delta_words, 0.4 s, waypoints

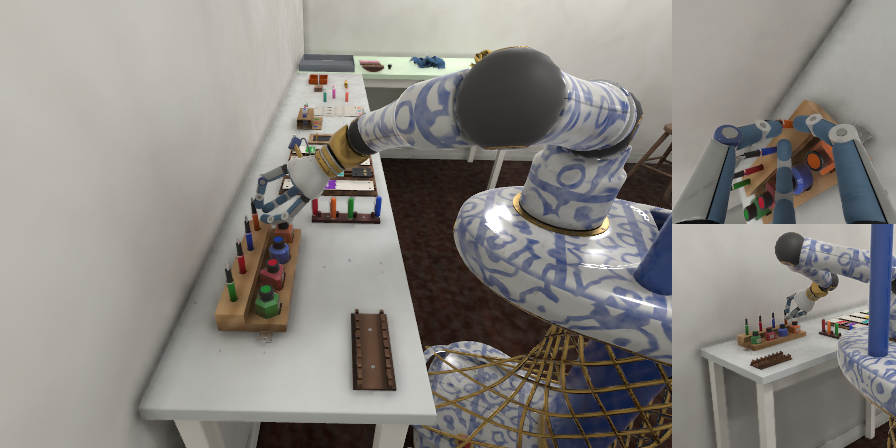R -138 383 615, -80 60 -8, 60 80 3, 19, tips 0 -11 143, 18 10 147, -18 11 147. Base. Camera 471, 1 56 83, 100 -2 0

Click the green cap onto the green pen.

R right 77 up 11 away 36 tipaway 9 ccw 15 tipright 21 open 8t500489503i501501500m499501500
